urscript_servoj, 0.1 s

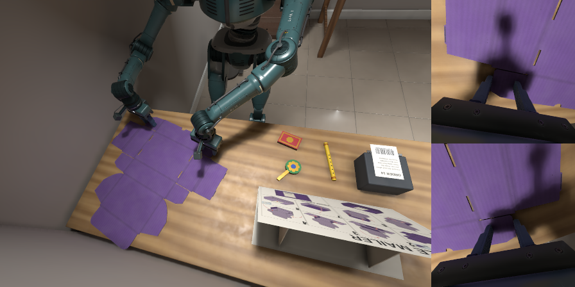R joints 29 39 -23 90 50 -101 35, 474 -318 15, 2 8 -100, -27 -96 -8, 45. L joints 79 0 -104 48 95 -70 33, 553 -6 15, -2 -7 -100, -25 -97 8, 46. Torso joints 419. Base. Camera 865 204 726, -42 -23 -88, -26 96 -13
servoj([0.5066, 0.6725, -0.4089, 1.5716, 0.8640, -1.7589, 0.6160]) # right
rq_move(151) # right
servoj([1.3822, 0.0031, -1.8117, 0.8319, 1.6618, -1.2259, 0.5761]) # left
rq_move(149) # left
set_torso([0.419])
set_base([0.000, 0.000, 0.0000])

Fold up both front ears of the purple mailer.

servoj([0.5065, 0.6705, -0.4053, 1.5708, 0.8728, -1.7583, 0.6139]) # right
rq_move(152) # right
servoj([1.3812, 0.0024, -1.8034, 0.8335, 1.6688, -1.2239, 0.5690]) # left
rq_move(150) # left
set_base([0.000, 0.000, -0.0001])
